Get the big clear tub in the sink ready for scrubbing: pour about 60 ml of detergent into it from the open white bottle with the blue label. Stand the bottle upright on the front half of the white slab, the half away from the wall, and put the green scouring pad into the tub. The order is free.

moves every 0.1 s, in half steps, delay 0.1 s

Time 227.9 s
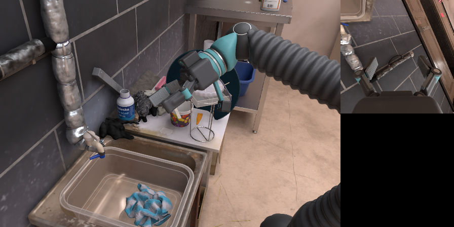C534 R494575370422542454528458414096e604573329

hold
R498502503503498500500
R497504508507494500493
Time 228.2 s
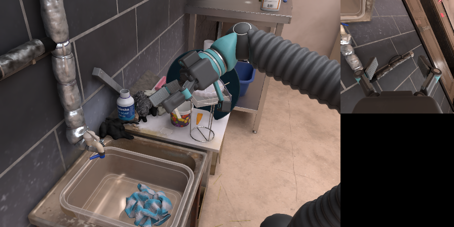C534 R494575370422543454529459414096e604573329

R494508515513488502500
R490512522520484502489
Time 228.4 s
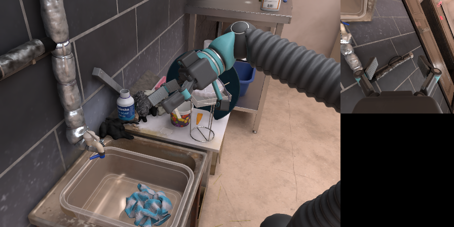C534 R493576372424544453533463413095e602572331

R488518528524480500500
R487518530526476501500
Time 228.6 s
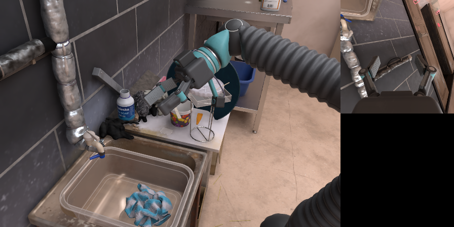C534 R492578375427549451539471413085e599570334

R486518534528476502500
R488520535529476501500
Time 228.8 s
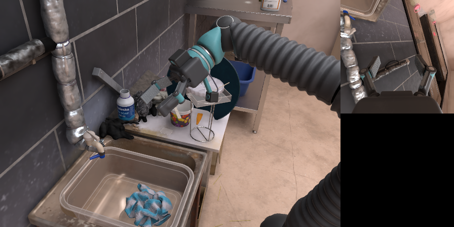C534 R491580378432553450547481414085e595569338

R489520536529476501500
R489520536528476502500
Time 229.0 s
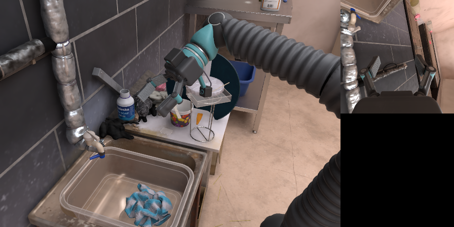C534 R489582382436559450555490417085e591567342

R489518536528476502500
R491518538529476501500
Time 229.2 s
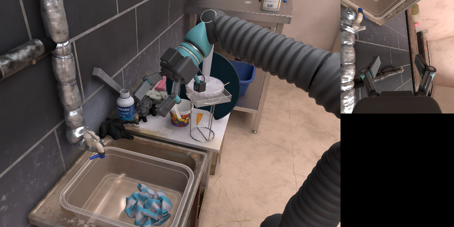C534 R488584386440563451563499422085e588566346

R491520540529478501500
R491520540529478501500
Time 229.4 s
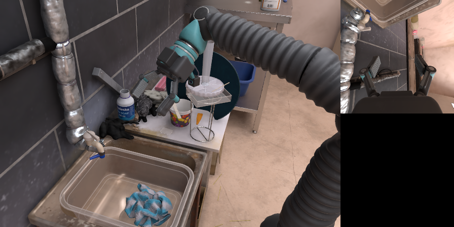C534 R487586391444568453569507428085e585566349

R491518540528476502500
R491520540528476502500
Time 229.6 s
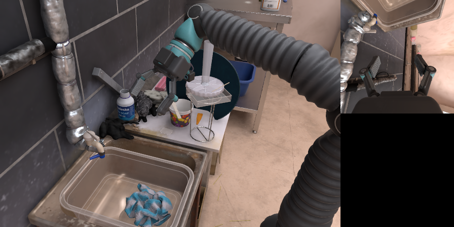C534 R486588395447572455575515436085e582565352

R490520542529478501500
R490518542530478502500
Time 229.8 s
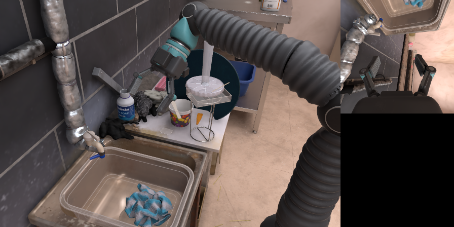C534 R485590399451577459580522444085e579565355

R490520542530476502500
R491520540529476501500
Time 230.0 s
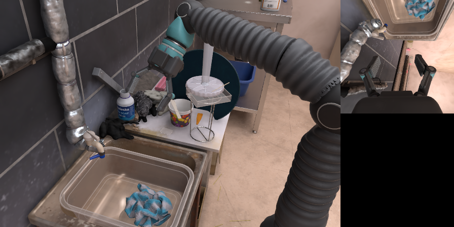C534 R484592404454581464585528455085e577565357

R490520542528476502500
R490518542528476502500
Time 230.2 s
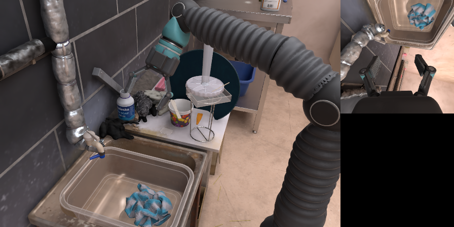C534 R483595409456584468588533466085e575565360

R490520542529478501500
R490520542529478501500
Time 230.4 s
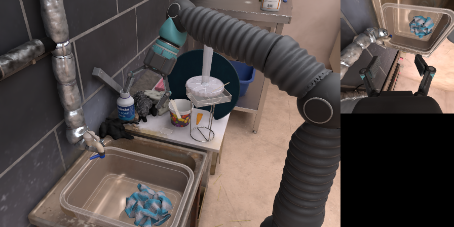C534 R482597413459587473590536477085e573565361

R490520542529476501500
R490518542529476503500
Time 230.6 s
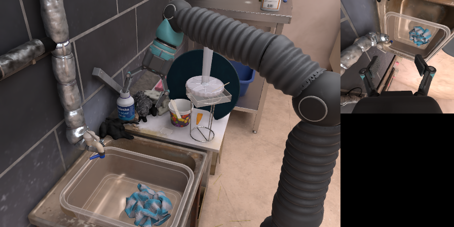C534 R481599418461589479592538490085e571565363

R490518542529478503500
R491520545529478501500
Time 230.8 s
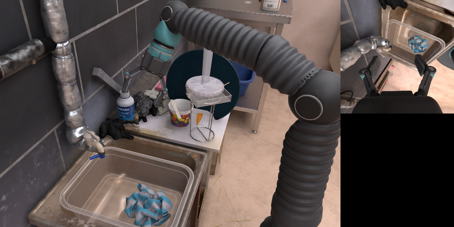C534 R480601422461591485592540502085e570566364

R489520544529476501500
R489518544530476502500
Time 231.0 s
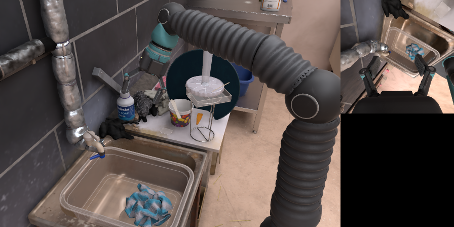C534 R479603427462592491591539515085e569566365

R489518544529478503500
R488518545528478502500
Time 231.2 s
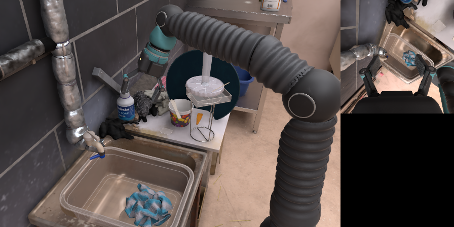C534 R478605432461592498589538527085e568566366

R488518545529476501500
R487518542530476502500
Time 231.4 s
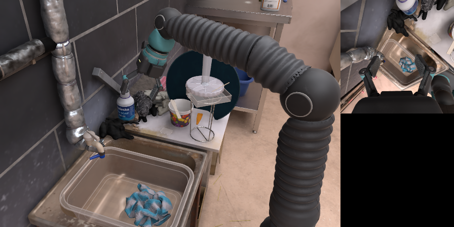C534 R476607437461592504586535538085e567566367

R489518544530478502500
R489518544528478502500
